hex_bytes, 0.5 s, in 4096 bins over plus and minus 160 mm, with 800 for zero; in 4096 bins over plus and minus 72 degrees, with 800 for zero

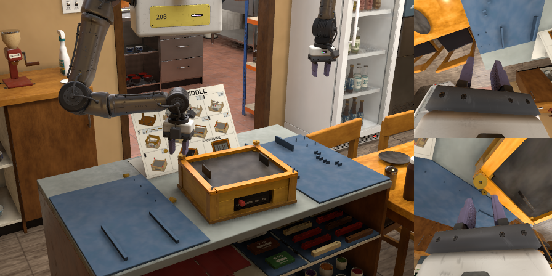R -95 679 1533, -1 100 0, 98 1 -21, 33. L 443 512 1895, 0 100 -1, -100 0 -7, 36. Base. Camera 846, 0 38 92, 100 0 0

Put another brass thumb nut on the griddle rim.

7827F281D80D7FD5C9A588008008008008008009EA800800800
